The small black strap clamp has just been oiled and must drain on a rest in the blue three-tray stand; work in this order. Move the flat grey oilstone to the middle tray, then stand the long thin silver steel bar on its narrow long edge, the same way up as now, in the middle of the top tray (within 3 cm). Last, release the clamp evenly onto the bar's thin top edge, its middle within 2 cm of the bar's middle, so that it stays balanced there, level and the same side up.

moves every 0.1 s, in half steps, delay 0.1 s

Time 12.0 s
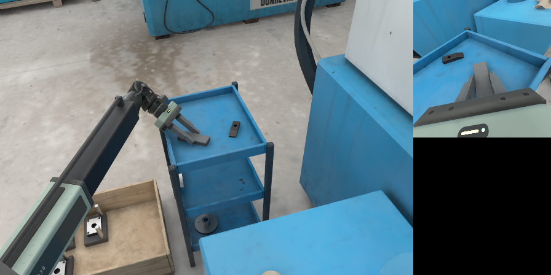C542 R472718494573561470461500408039e418677489

R500498500500500500490
R500492500498500496490
R502482500496500490500
R506472496495498486500
R512464488493492482500
R523460475493484482500
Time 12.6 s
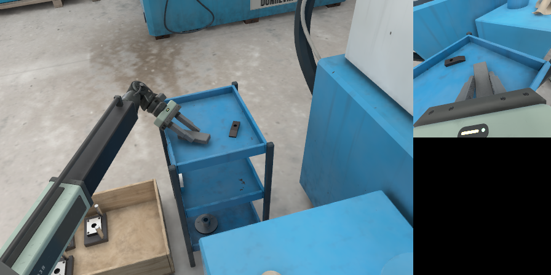C542 R472715493576556469462500408039e416677490

R535462465495476482500
R542468456497470486500
R544474452498466488500
R542476450500466490500
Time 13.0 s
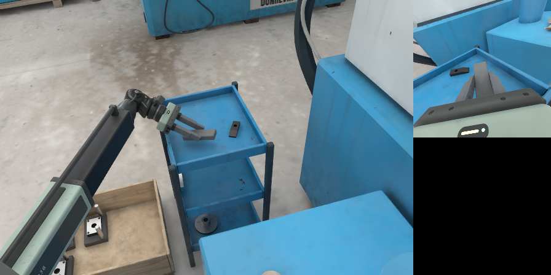C542 R480707486587545481478500402039e416677474

R540478450500466490500
R538482453500470492500
R536484455500472494500
R531488461498474494500
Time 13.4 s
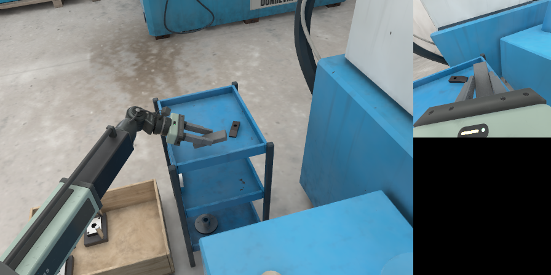C542 R489703476592539504504501400039e420677449

R525490465498478496500
R521496467500480498500
R523498465500480500500
R521500465500480500500
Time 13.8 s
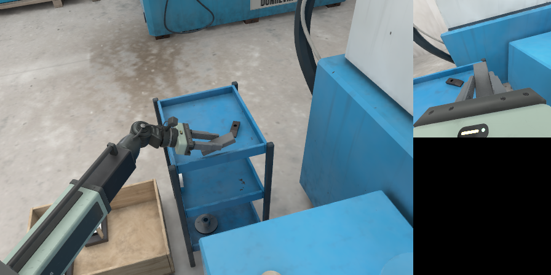C542 R495701468591537520522500402039e425677431

R521504465498480502500
R521510463498478504500
R521512463496476506500
R519512465496476504500
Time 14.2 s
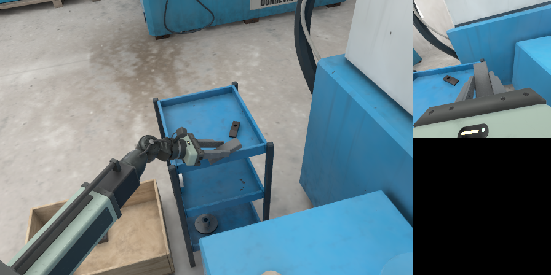C542 R500703460586538535538499407039e431677414

R515508471498480504500
R507504482
R502502494
hold
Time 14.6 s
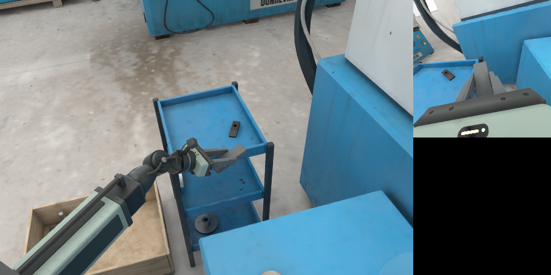C542 R503704454579541546551499414039e437677402

R500500500500500500500
R500498500
hold
R500504500
R500512500e500514498
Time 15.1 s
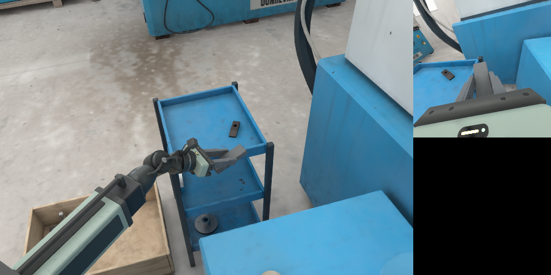C542 R503705454579541546550499414039e437677402

R500520500e500522498
R500530500e500532498
R500538500e500538498
R498546500e500542500
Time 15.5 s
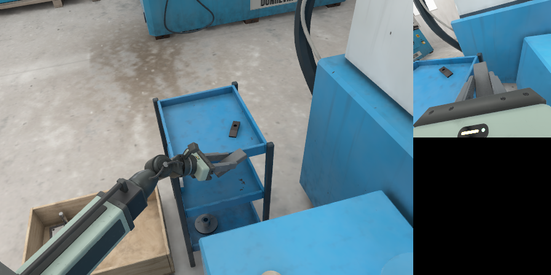C542 R503710454579542546550499414039e437681402

R498554498e502542500
R500554500e504544500
R500548500e502542500
R500548500e500544500
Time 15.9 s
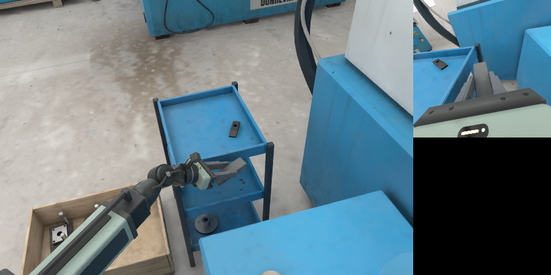C542 R503721454578543545551499414039e438691402

R500546500e500542500
R500550500e500544500
R498548500e500544500
R498548500e500544498
